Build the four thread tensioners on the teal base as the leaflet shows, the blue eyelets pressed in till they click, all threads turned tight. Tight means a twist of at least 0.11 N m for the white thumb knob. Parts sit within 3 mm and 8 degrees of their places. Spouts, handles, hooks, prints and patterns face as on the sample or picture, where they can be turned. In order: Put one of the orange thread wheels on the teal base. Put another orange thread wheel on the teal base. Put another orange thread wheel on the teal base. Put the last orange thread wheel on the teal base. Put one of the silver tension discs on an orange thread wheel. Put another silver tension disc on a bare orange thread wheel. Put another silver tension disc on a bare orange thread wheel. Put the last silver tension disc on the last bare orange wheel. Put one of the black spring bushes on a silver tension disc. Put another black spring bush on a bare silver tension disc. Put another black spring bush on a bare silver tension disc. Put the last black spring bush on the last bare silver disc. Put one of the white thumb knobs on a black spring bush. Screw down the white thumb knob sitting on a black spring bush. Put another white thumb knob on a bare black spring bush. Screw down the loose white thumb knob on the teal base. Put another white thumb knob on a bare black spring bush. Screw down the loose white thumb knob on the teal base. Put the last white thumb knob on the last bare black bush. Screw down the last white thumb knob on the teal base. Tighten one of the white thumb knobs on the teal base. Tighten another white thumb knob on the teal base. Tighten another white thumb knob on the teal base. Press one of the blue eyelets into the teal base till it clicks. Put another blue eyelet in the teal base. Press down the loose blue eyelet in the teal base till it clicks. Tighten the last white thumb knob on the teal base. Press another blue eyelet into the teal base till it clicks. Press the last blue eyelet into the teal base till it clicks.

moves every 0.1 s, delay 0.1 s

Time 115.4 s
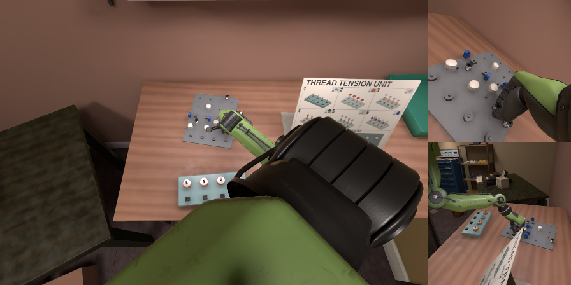C562 R513691369500600500494500600006t515531625i516560626m506543574r490541566e559626287 E460562

Rt501510497i501491496m500500497r500500497
Rt501513496i502488495
Rm500500497r500500497
Rm500500497r500500497
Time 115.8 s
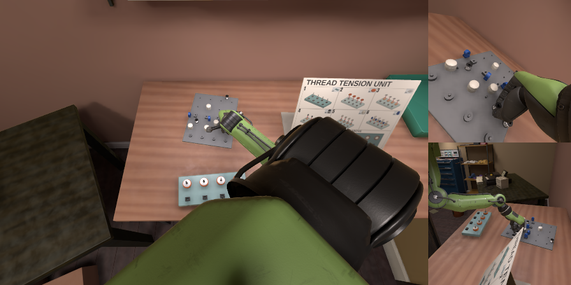C562 R513691369500600500494500600004t515532624i516559625m506544572r490541563e559626287 E460562

Rm500500497r500500497
Rm500500497r500500497
hold
R500496500m500500497r500501497
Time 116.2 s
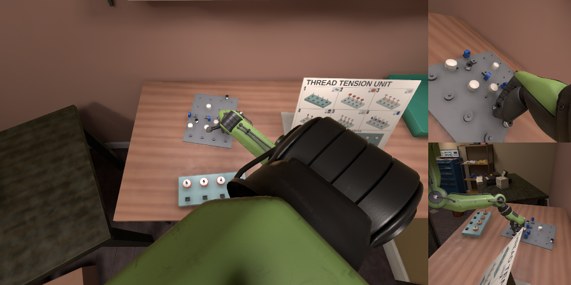C562 R513691369500600500494500600004t515532624i516559625m506544568r490541559e559626287 E460562

R500491500500501500500
R500482495500502500500m500500497r500501498
R499473487500502500500
R499473475500499500500t502512497m500500497r499501499
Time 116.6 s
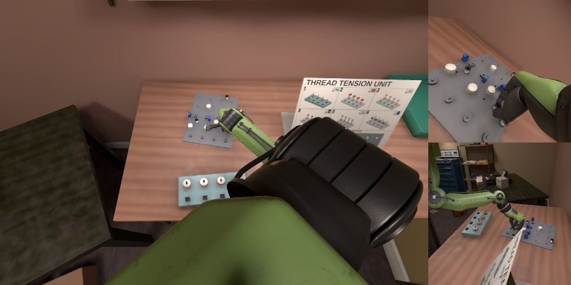C562 R513683367500600500496500600004t515532624i516559625m506544565r490542557e563625286 E460562

R498481463500494500500
R497488456500490500500
R497490454500488500500
R496492454500487500500
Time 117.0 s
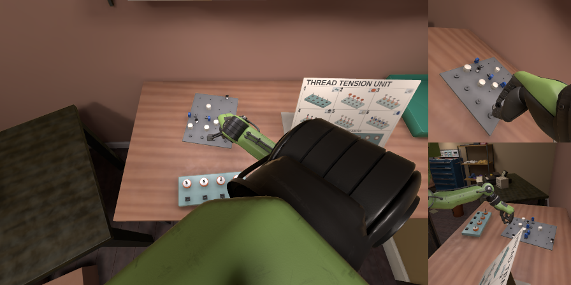C562 R512677352500600500485500599004t515532625i516559625m506544563r489543556e570623279 E460562

R496492453500486500500
R496492453500486500500
R496492453499486500500
R496492454499487500500
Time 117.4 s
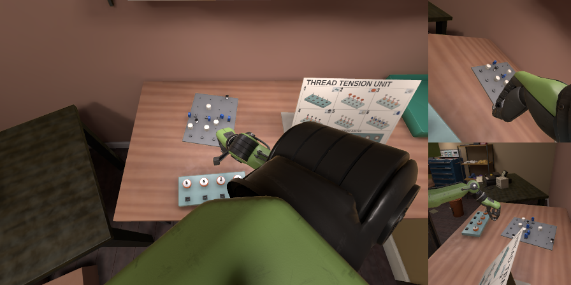C562 R511672330500600500463500593004t515532625i516559625m506544563r489543556e579619262 E460562

R496492453500487500500
R497493456500488500500
R498495462500490500500
R498499471500493500500
